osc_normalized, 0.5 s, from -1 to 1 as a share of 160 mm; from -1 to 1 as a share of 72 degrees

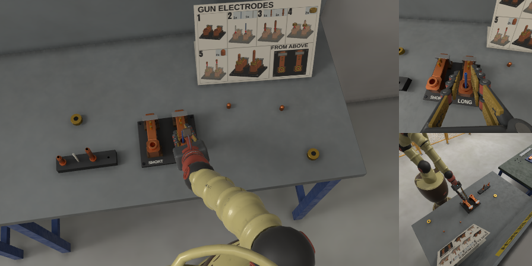R 546 -11 147, 73 -13 -67, -16 -99 2, 26. Camera 38 174 1428, 35 -17 -92, -44 -90 0

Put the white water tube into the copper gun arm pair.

[-0.074, 0.022, 0.193, 0.004, -0.001, 0.000, 0.55]
